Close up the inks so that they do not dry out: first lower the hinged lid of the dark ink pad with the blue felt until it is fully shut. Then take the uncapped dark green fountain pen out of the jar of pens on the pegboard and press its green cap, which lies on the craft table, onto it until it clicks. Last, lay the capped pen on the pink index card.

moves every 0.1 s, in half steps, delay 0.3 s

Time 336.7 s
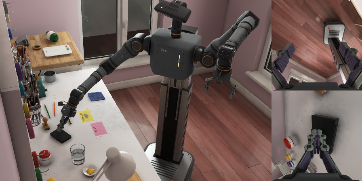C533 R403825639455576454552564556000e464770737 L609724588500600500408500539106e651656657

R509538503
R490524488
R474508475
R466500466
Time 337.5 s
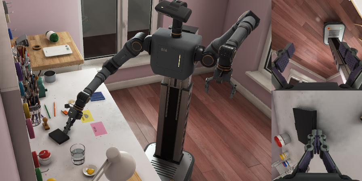C533 R404832638456577454553564556000e468774734 L610724588500600500408500539106e651656657

R472496468
R481496479
R490496490
R496496496
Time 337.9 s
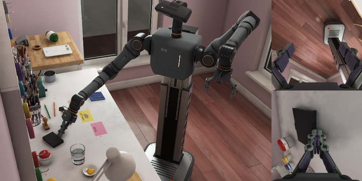C533 R398832630456577454553564556000e468776724 L610724588500600500408500539106e651656657

hold
hold
hold
R507454510500500500513
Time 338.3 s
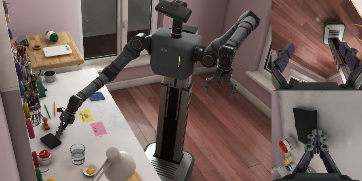C533 R396832629456577454553564556000e468777721 L610724588500600500408500539106e651656657

R513412518500498503500
R513376521509490511500
R512370519518482519500
R507368513525476526500
R503370508528474532500
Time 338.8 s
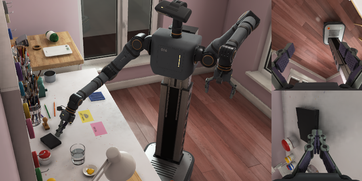C533 R397822631455576454551565557000e465773727 L609724588500600500408500539106e651656657

R500370508528474532500
R499370510528474532500
R500368511528474532500
R500366511528474532500
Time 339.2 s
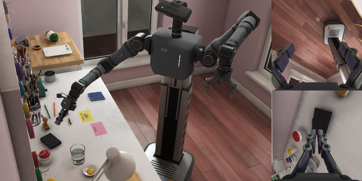C533 R398804632450575457535563570013e458765731 L610724588500600500408500539106e651656657

R502366510528474532500
R502368510528474532500
R500370508528472532500
R500370511528474532500
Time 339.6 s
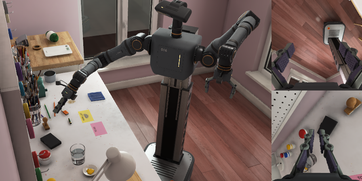C533 R398780634442572461511554584013e452755733 L610724588500600500408500539106e651656657

R500370511528474532500
R500368511528474532500
R500370511528474532500
R502370510528474532500
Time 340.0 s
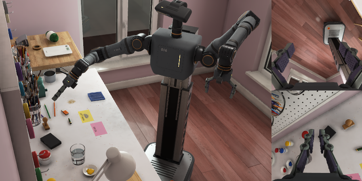C533 R398762634436567463491542590013e447747732 L610724588500600500408500539106e651656657

R502372510526474533500
R502370510526474533500
R502370510526474533500
R500376508526476530500
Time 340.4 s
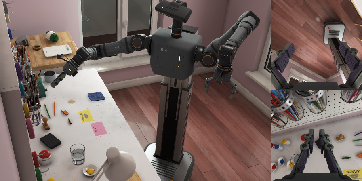C533 R398741636431562463472524593013e445743728 L610724588500600500408500539106e651656657

R502412507518482522500
R502452504510490512500
hold
hold
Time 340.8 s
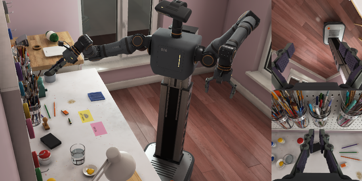C533 R398721637426555461456504590013e444743719 L610724588500600500408500539106e651656657

R500498503
hold
R494504497497500509500
R481514488494500524500
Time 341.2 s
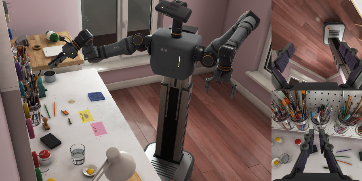C533 R398717637425553460453500588013e444742719 L610724588500600500408500539106e651656657

R468526481491500538500
R462532476489500547500
R461532474487500548500
R462532473487498548500
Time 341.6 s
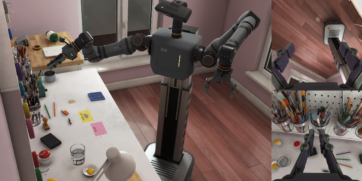C533 R394720635419542459454496589013e444743723 L610724588500600500408500539106e651656657

R462532473489498550500
R462534473489498550500
R471528478490498543500
R483518486
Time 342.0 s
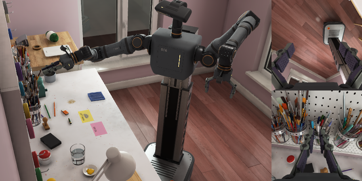C533 R388724631412519457455491589013e447748728 L610724588500600500408500539106e651656657

hold
R501500501499500504500
hold
hold
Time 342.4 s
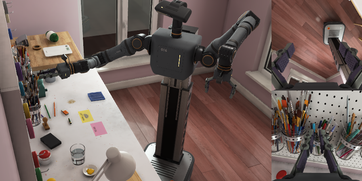C533 R384728627410501456456486589013e451756727 L609724588500600500408500539106e651656657

hold
R490500499506500503500
R481502494509500505500
R476504491509500505500
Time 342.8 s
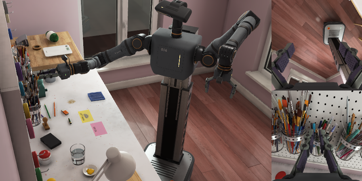C533 R384728628410500456457486589013e451757727 L610724588500600500408500539106e651656657

R478502491506500503500
R483500492
R486498495
R491498497
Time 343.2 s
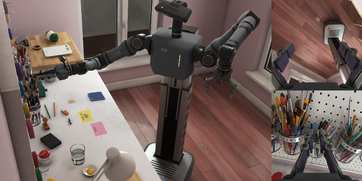C533 R380729626410500456457481588013e452759724 L610724588500600500408500539106e651656657

hold
hold
hold
R499500501500500500487
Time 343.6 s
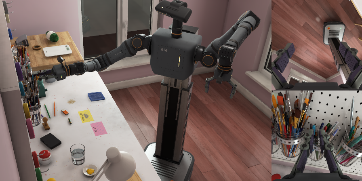C533 R379729625410500456457481588013e453759722 L610724588500600500408500539106e651656657

hold
hold
hold
hold
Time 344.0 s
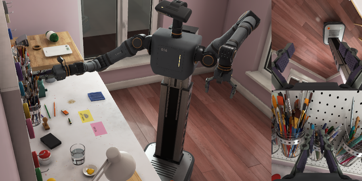C533 R379729625410500456457481588009e453760722 L610724588500600500408500539106e651656657

hold
R501500501
hold
hold
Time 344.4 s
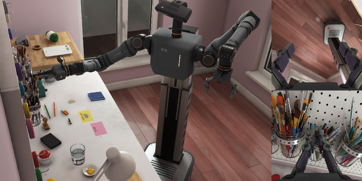C533 R378729625410500456457480588008e453760722 L610724588500600500408500539106e651656657

R500484503496500496500
R496470504491500489500
R490452510484500482500
R488440516482500478500
R491432516481500479500
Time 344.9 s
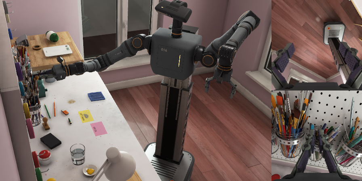C533 R378728625410501457457483589008e452759721 L610724588500600500408500539106e651656657

R496424510485500483500
R506416500
R515406492496500496500
R521394487
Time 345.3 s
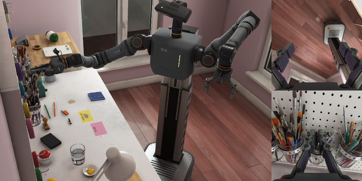C533 R376716627411508456456497590008e448753720 L610724588500600500408500539106e651656657

R525390485
R520414491
R513450495
hold
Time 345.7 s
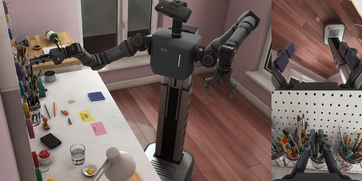C533 R378702625411509456456499590008e448751708 L609724588500600500408500539106e651656657

hold
hold
hold
R503498503
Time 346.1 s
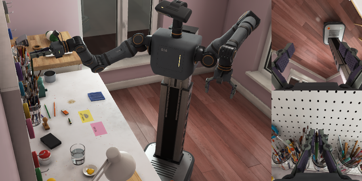C533 R379696624411508456456499590008e449750703 L610724588500600500408500539106e651656657

hold
R504498504
hold
hold
hold
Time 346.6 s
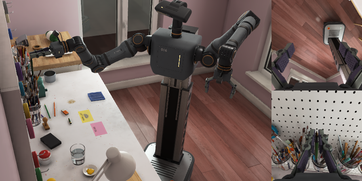C533 R379696624411508456456499590008e449750703 L610724588500600500408500539106e651656657

R539484517507500487500 L503492500496504516460
R573472530513500471500 L501486499494508530460
R600466531516500460500 L500480497490514543460
R602474514514502456500 L501478499487516546500
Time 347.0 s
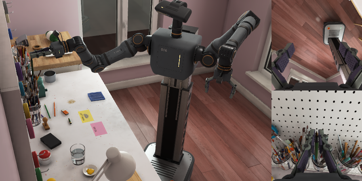C533 R380696625411510456456499590008e449750703 L609724588499600500408499539106e652657657

R584498480504506455500 L496478496487518546460
R559522449496510455500 L483480495487518546460
R542544424489512454500 L471480492487520543469
R534552414486512454500 L464480494487520543500
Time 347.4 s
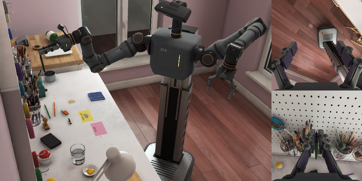C533 R394692628414529457456501590008e451745690 L609721587478597495413482546082e670672657

R534554414483514454500 L462482494489520541500
R536552418482514455500 L462490491491520544500
R539552421483514457500 L463510479499516545500e509662423
R540552422483512457500 L461534466507514545500e498638435
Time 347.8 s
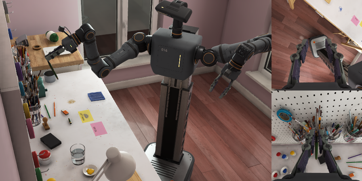C533 R401700614423551461466519592008e461742672 L604717585451587492427464558044e680691652

R540554425484512455500 L459558453513510545500e484628438
R540554431483512454500 L457570449515508542500
R542552438482514455500 L454562446507506539500
R545552443482514455500 L449548441498504534500
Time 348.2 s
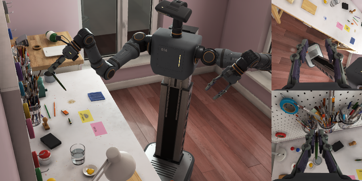C533 R407708603433563461478533592008e468738664 L599720581433574497442449563044e681714641

R549550450482514455500 L439532434488502530500
R551552457483512454500 L427522432484502526500
R551552463483512454500 L409512433479504522500
R553552470483512454500 L392504440479504519500
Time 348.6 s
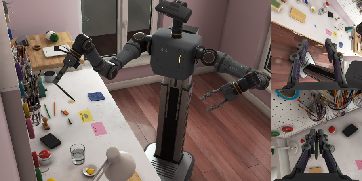C533 R414717592447575459495545589008e471735661 L591730571418557503457435563044e671739631

R556552476483514454500 L375498449482506516500
R560552483483514454500 L367496457488506513500
R565550490484514455500 L362498466493508510500
R568550495484512455500 L361500473499508507500
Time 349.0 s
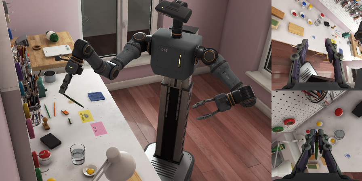C533 R424726584466582454517553583008e472737660 L574733559411545500469437571044e649755620

R571550501482512455500 L358504485503510506500
R574550506483512454500 L358506496504510501500
R575550513483512454500 L359504513504512498500
R578548519483512454500 L362502524504514496500
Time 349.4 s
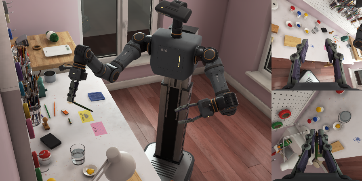C533 R434735582483584449536554576008e472744663 L551733553409540505476437574044e623758614

R581550524483512454500 L364500537503516494500
R583550529483512454500 L367498545503518491500
R584550533483512454500 L370496556501520490500
R586550534483512454500 L375494566501520490500
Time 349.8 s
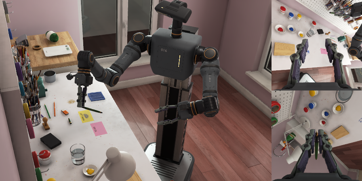C533 R445742584498581442553550568008e472755670 L531735555409541513481435573044e602756613

R587548538483512454500 L381492574500520489500
R590546541483512454500 L391492576498520487500
R589538537484512455500 L424492558
R586526528485512458500 L460494534498508496500
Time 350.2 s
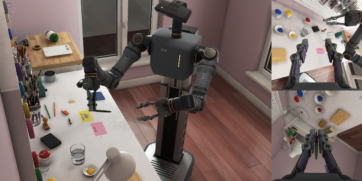C533 R460752589515573433571539558008e472767682 L507735565414545525487434574044e585750615

R578504510488508469500 L492496512
R568484492
R557464477 L507498498500500500500
R548452466
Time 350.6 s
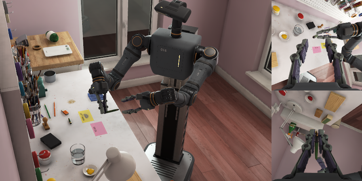C533 R473757594525562426583525550008e475777694 L496734573418549530489436576044e577746618

R544444462
R541444462
R530458474
R519476488500500500500
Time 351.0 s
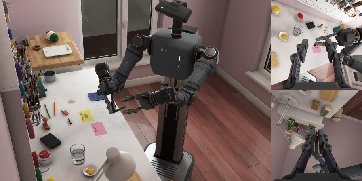C533 R482751589527560425584524549008e483777684 L497734572418549530489436576044e577746618

R507490498
hold
hold
R501498501
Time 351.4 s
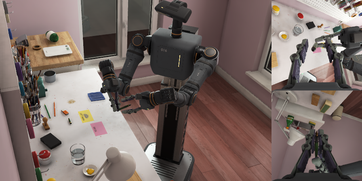C533 R486746586527561425584524549008e488774677 L497734572418549530489436576044e577746618

hold
hold
L506496503
hold
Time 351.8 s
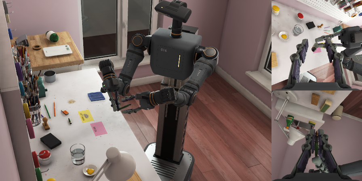C533 R485746586527561425584524549008e488774677 L497734572418549530489436576044e577746618

L504496504
hold
hold
L503500500500500500460
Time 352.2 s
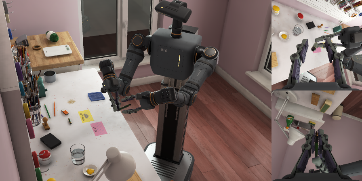C533 R485746585527561425584524549008e488774677 L497734572418549530489436576044e577746618

L503504497500500500460
L504504496500500500460
hold
L503498500500500500462
hold
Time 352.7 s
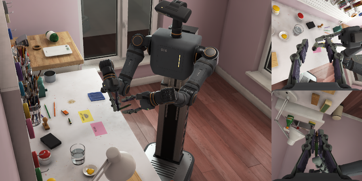C533 R485746585527561425584524549008e488774677 L497734572418549530489436576033e578746617

hold
hold
L503498503
hold
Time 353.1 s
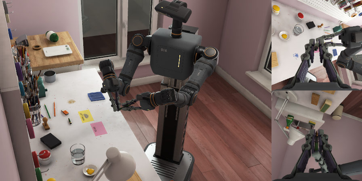C533 R485746585527560425584524549008e488774677 L497734572418549531489435575009e578746617

hold
R501498501500500500526
hold
hold
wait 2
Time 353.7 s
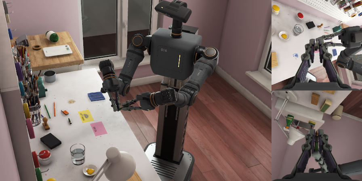C533 R485746585527560425584524549009e488774677 L497734572418549530489435575009e578746617

hold
R500496506
R489496523
R477500539501500499500
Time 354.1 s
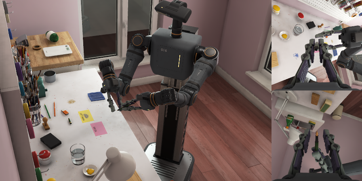C533 R485746585527560425584524549034e488774677 L497734572418549530489436576009e578746617

R470522538510504490500
R468546525518508478500
R469570507526512467500
R470582497527514462500
R470586494528514461500
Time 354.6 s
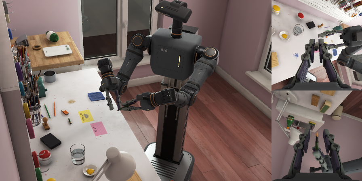C533 R481749591529562427586518549034e481775683 L497734572418549530489436576009e578746617

R469586498530514462500
R470580502529516464500
R472574507529518464500
R472572509527520465500
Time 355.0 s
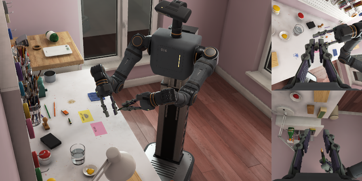C533 R477761589536565434590495544034e477775687 L497734571418549530489435576009e578746617

R471570511529520467500
R471570514529520467500
R471566516530520465500
R471562519529522467500
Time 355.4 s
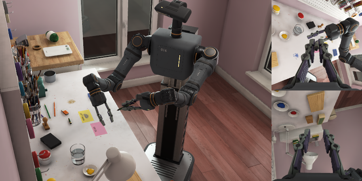C533 R471775590545567441590467530034e475775690 L497734572418549530489436576009e578746617

R471558522529524467500
R471556525527524468500
R471554528529526469500
R470548529529526469500
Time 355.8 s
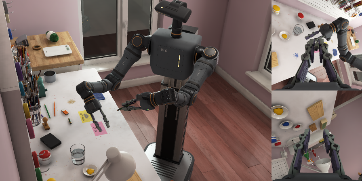C533 R466786593551567447583446513034e473774692 L497734572418549530489436576009e578746617

R470544532529526469500
R470534535529526469500
R471526536529526469500
R470514538527528471500
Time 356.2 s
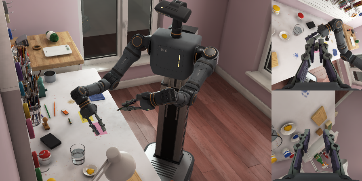C533 R460795597556566450572432491034e470773694 L497734572418549530489436576009e578746617

R470506541529528472500
R469500542529530472500
R470498543529530472500
R469498545529530472500
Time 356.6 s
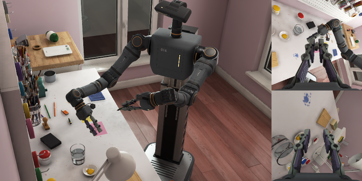C533 R455798603560564451557424470034e467772698 L497734572418549530489436576009e578746617

R469498548527530474500
R466500551527530474500
R466500553527532474500
R465500555527532474500
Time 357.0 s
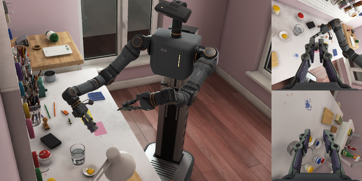C533 R450799610561562451538423449034e463770703 L497734572418549530489436576009e578746617

R466500556526534475500
R466498556526534475500
R465498558526534475500
R464498559526534475500
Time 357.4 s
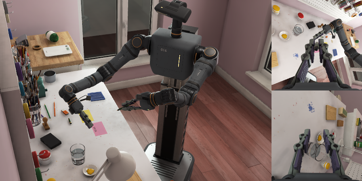C533 R444799619561561449515428432034e460768711 L497734572418549530489436576009e578746617

R462500563525534477500
R461502565526536478500
R460502566526536478500
R460502566526536478500
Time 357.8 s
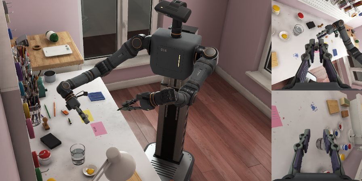C533 R438799627560560447494437423034e456764721 L497734572418549530489436576009e578746617

R460502566525536479500
R460504569525538479500
R458506571523538481500
R456508574523540481500
